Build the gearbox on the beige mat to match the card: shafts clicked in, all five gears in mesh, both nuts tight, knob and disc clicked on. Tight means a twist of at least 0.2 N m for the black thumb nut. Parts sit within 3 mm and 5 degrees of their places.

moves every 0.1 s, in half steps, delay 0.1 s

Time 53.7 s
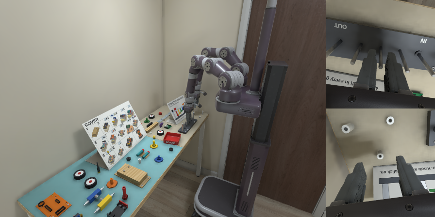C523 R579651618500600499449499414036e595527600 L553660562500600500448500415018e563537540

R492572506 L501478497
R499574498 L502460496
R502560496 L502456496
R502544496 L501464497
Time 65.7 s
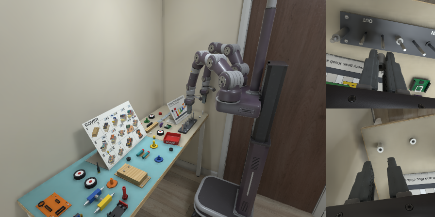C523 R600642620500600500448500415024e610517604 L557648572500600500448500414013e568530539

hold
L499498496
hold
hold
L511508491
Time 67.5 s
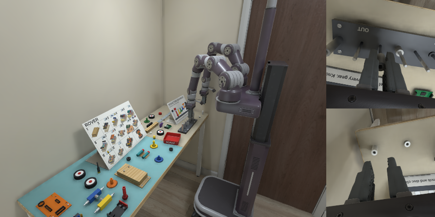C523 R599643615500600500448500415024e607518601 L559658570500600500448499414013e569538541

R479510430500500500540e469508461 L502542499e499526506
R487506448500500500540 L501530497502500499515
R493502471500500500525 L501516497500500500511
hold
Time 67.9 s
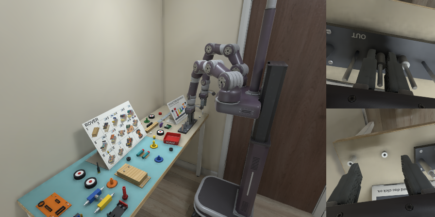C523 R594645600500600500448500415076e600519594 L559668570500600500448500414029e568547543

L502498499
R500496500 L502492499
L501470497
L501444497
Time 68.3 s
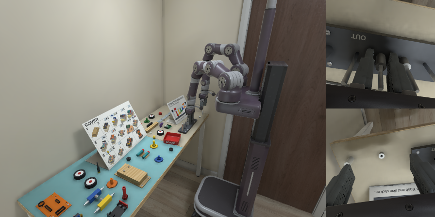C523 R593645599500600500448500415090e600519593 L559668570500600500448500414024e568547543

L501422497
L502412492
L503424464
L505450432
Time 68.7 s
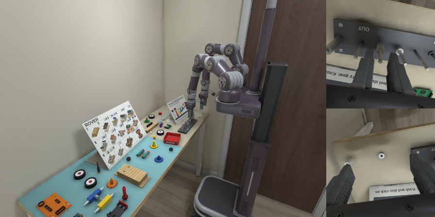C523 R593645599500600500448500415090e600519593 L559651569499600501448500414024e569529539

L506474405
L503492392
L497498384
L494500384
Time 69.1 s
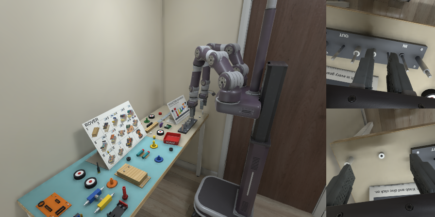C523 R593645599500600500448500415090e600519593 L560646549500600501448500414024e566520532

L488500385
L482500387
L474498392
L467498390
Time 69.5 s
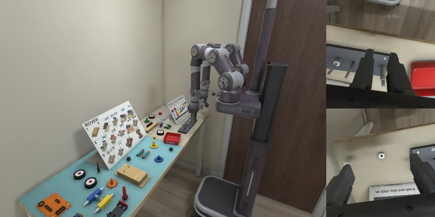C523 R593645599500600500448500415090e600519593 L557647528500600501448501414024e558519526

L460500394
L456500395
L449500399498500501500
L444500403
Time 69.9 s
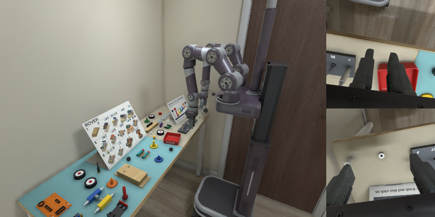C523 R593645599500600500448500415090e600519593 L549646505500600501448501415024e542520511

L439500406498500501500
L438498411
L448488429e473486420
L462478454e490478449
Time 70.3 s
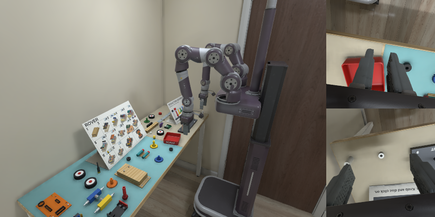C523 R593645599500600500448500415090e600519593 L535646483501600501448501415024e528518482

L480484477e499484477
Le502496496
L500498500
hold
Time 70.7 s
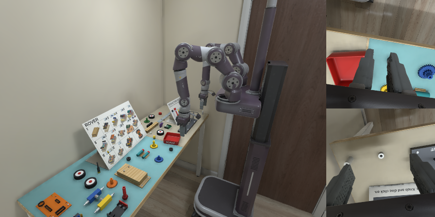C523 R593645599500600500448500415090e600519593 L531644479500600501448501415024e528516479

R500502500500500500460
R490520507500500500460e497522502 Le498500501
R480538516500500500460e481540515
R479554519500500500465e467554529 L502498499
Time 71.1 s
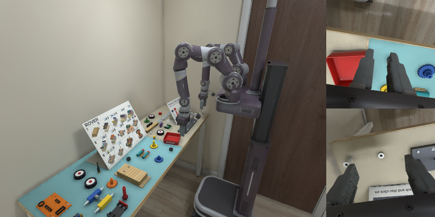C523 R592647600500600500448500415060e599521593 L531644479500600500448500415024e528516479

R482566517e468566531
R491576508
R498576501
R503562498
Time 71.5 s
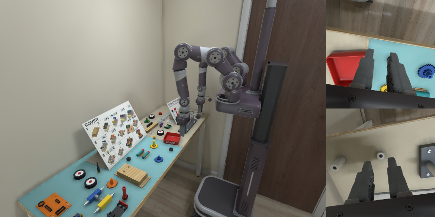C523 R588661603501600500448500415025e593535599 L531644479500600500448500415024e528516479

R503544498
R502524499
hold
hold
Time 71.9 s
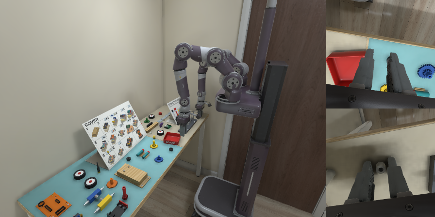C523 R588672603500600500448500415025e592545600 L531643479500600500448500415024e528516479

R502498499500500500475
hold
hold
hold
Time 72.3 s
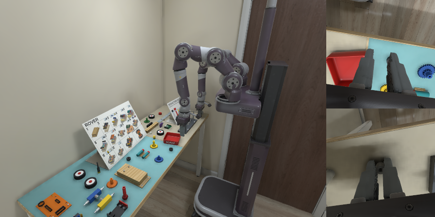C523 R588672603500600500448500415014e592545600 L531644479500600500448500415024e528516479

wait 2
R502468499
R502436499
R502414499
R496404498
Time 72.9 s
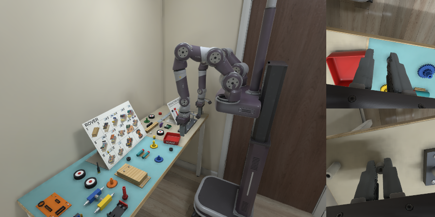C523 R588663603500600500448500415014e593539599 L531644479500600500448500415024e528516479

R476412492
R452430482
R427460470
R412486458
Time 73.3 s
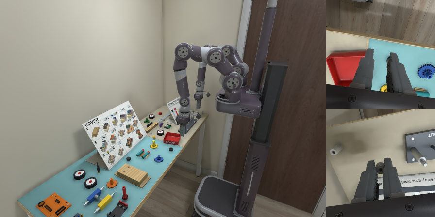C523 R579646600500600500448500415014e591521590 L531643479500600500448500415024e528516479

R408498446
R416500439
R422498427
R434498419
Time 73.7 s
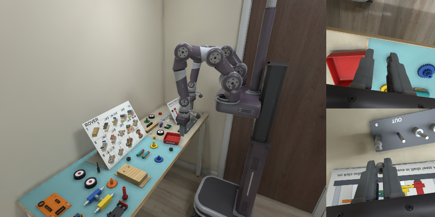C523 R560646587501600501448501415014e580523577 L531644479500600500448500415024e528516479

R444498410
R453498404
R463498402
R474500404
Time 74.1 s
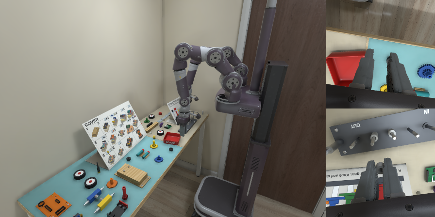C523 R549646567500600501448501415014e574524562 L531644478500600500448500415024e528516479

R484508422
R493516450498502501500
R499512477
R502504492498500501500
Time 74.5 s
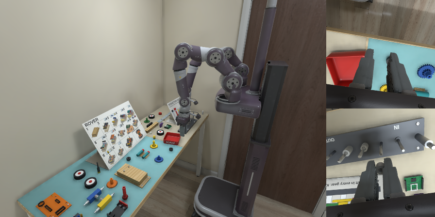C523 R547648555500600501447501415014e572526554 L531644478500600500448500415024e528516479

hold
hold
hold
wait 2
R504500502
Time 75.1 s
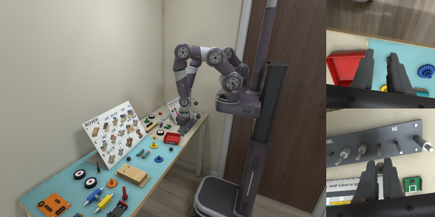C523 R547648555500600500448500415014e572526554 L531644478500600500448500415024e528516479

hold
R504498502
hold
hold
R511506495
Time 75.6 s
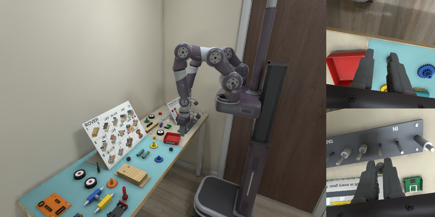C523 R547648555500600500448500415014e572526554 L531644478500600500448500415024e528516479

R518514491
R513514494
R506512498
R503510501
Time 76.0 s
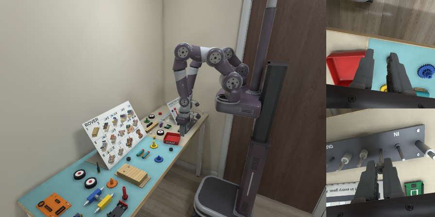C523 R549651554500600500448500415014e572528553 L531644478500600500448500415024e528516479

R503508501
R503504501
hold
hold
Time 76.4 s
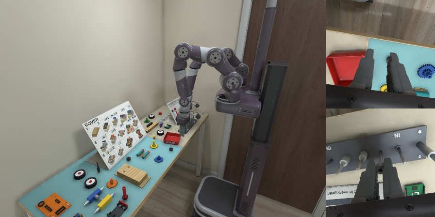C523 R549653554500600500448500415014e571530553 L531644478500600500448500415024e528516479

R504522499 L486500478
R503546498 L469500453
R501556497 L454500435
R502554499 L446500423500500500540
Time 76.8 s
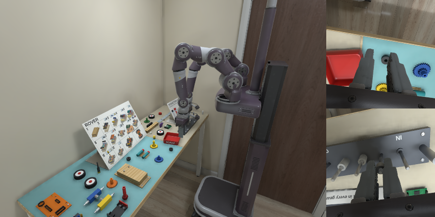C523 R549659553501600500448500415014e569537553 L526644472500600500448500415024e526516470

R504542499 L446500423500500500540
R504528499501500502514 L451498427498500501540
R503516501501500502510 L458496441498500501530
R503506501 L470496460
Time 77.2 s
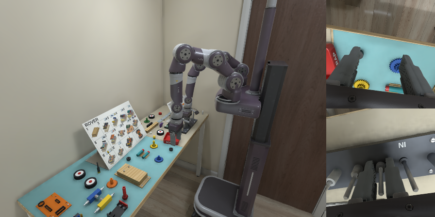C523 R549668553500600500448500415028e568543553 L516644457500600500448500415069e525517459

R503500501498498501500 L478498471
L482498476
R501496502500500500500 L483498475
L484498472
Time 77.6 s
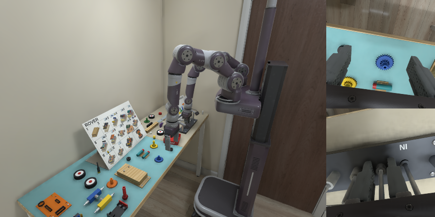C523 R549669553500600500448500414024e568544553 L510644449500600500448500415090e525518452

L477498462
L458498441501500502500
R503486501 L447500425
R503456501 L444500417
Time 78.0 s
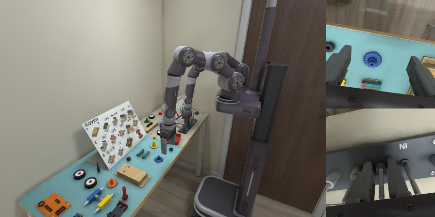C523 R549668553500600500448500415024e568543553 L502644438500600501448501415090e525522445

R503430501 L443500415
R503414501 L443498418
R503418501 L444498420
R503438501 L443500418
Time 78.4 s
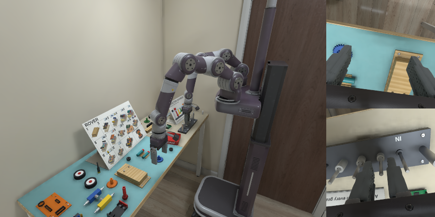C523 R549655553499600500448500415024e571532553 L491645422500600501448501415090e524527438

R503466501 L449500428
R501486502 L460500445
L476498463
hold
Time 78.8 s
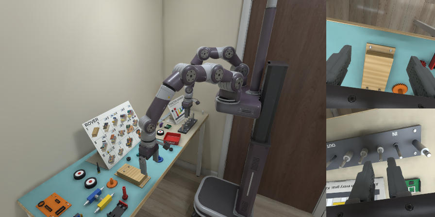C523 R549646553500600500448500415024e574524553 L480645407500600501448501415090e523538431

L501496497
hold
L503498501
hold
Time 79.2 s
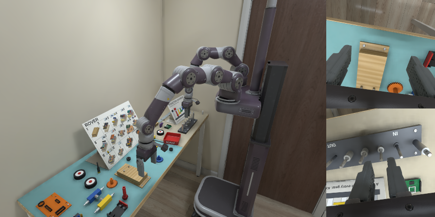C523 R549646553500600500448500415024e573524553 L479645405500600500448500415090e523539430

hold
L502498503
hold
hold
hold
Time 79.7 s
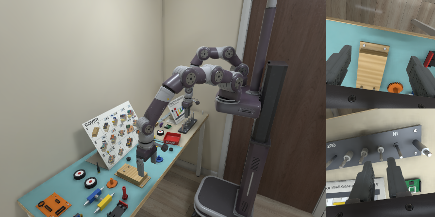C523 R549646553500600500448500415024e573524553 L479645405500600500448500415090e523539430

B501503500
B504513500
B509527500
B513538500
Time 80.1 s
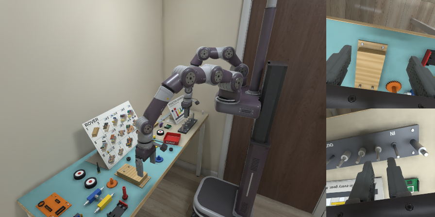C523 R547646551499600500448499415024e572524551 L477644403499600500448499415090e521540429

B516545500
B516547500
B514541500
B511531500
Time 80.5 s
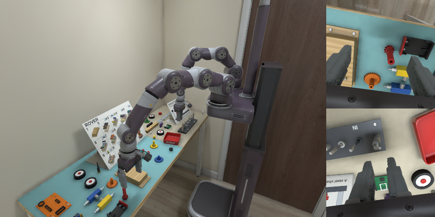C523 R530647537500600500448500415024e557524539 L459646389500600501448501415090e506540416

B506517500
hold
hold
hold
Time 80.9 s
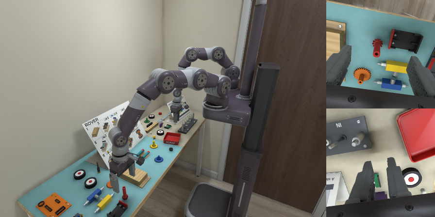C523 R526646534500600500448500415024e550524533 L455645385500600500448500415090e499538411

hold
hold
hold
hold
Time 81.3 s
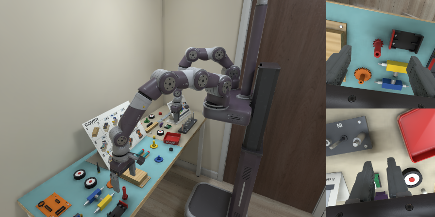C523 R526647533500600500448500415024e550524533 L455646385500600500448500415090e499540411

hold
hold
R503498505
R513498527
